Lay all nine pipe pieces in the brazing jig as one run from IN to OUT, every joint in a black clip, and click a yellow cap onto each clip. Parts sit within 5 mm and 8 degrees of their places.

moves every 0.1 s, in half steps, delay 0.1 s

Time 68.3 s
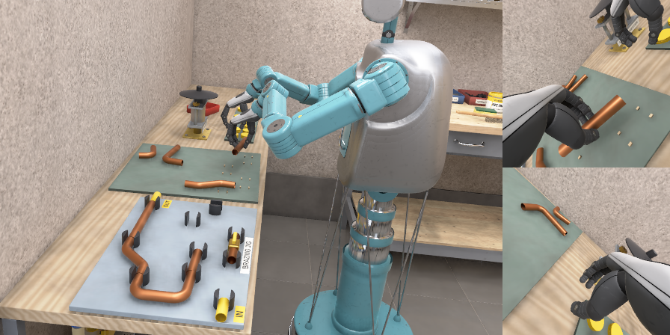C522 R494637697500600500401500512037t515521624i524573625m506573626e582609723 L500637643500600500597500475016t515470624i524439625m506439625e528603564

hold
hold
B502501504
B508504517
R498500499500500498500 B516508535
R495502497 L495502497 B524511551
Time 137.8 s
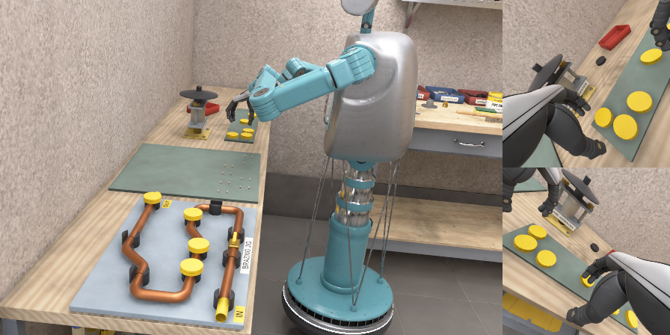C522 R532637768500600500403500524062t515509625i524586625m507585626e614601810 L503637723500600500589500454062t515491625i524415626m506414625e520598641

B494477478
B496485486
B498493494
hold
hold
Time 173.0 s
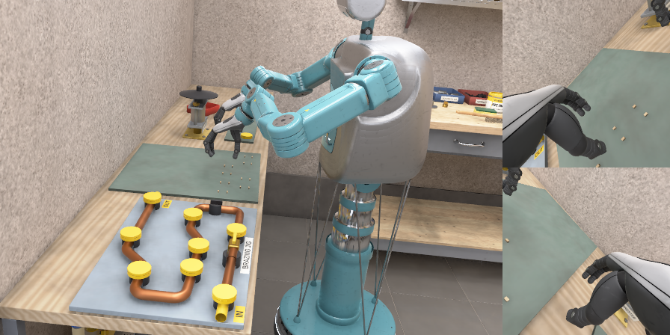C522 R493637698500600500400500496062t516508624i523586626m506585625e566602759 L487637629500600500598500480061t516491625i524415626m506415625e525594557

B493434452
B493436454
B493440457
B494445460
B495450464
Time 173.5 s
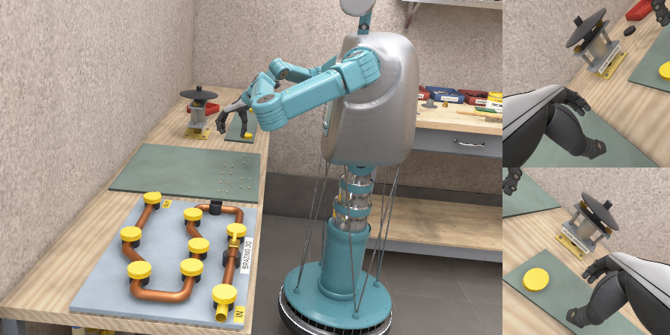C522 R512637752500600500401500514062t516508624i523586626m506585625e595602799 L495637685500600500593500463061t516491625i524415626m506415625e519594606

B495455468
B496461472
B497467476
B498474481
B499481487
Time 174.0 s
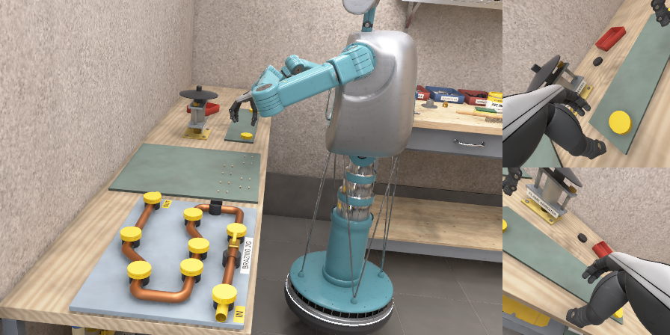C522 R530637784500600500403500525062t516508624i523586626m506585625e615602819 L505637719500600500588500453061t516491625i524415626m506415625e520594636

B499489492
hold
hold
hold
hold
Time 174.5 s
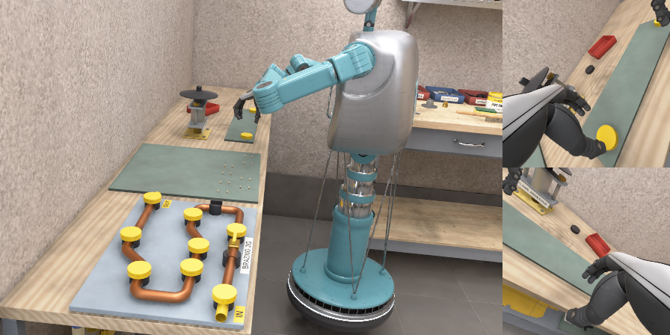C522 R533637789500600500404500527062t516508624i523586626m506585625e618602822 L507637725500600500587500451061t516491625i524415626m506415625e520594639

hold
hold
hold
R490500523 L500500494
R477500550 L500500489
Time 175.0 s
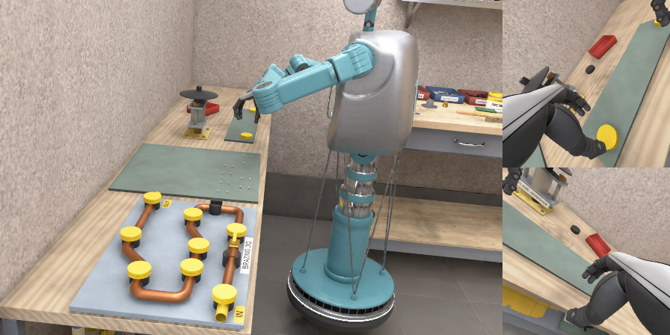C522 R532637791500600500404500527062t516508624i523586626m506585625e618602822 L507637724500600500587500451061t516491625i524415626m506415625e520594639

R463500584 L501500491
R454500605
R448500618
R449500615
R458500594
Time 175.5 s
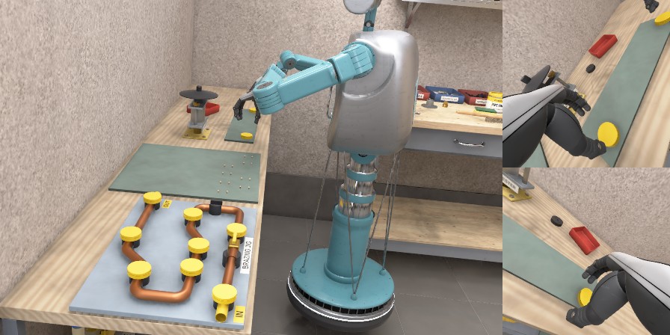C522 R520637817500600499404501527062t516508624i523586626m506585625e615597825 L507637723500600500587500451061t516491625i524415626m506415625e521594638

R470500566
R486500534
hold
R500500500
hold
hold
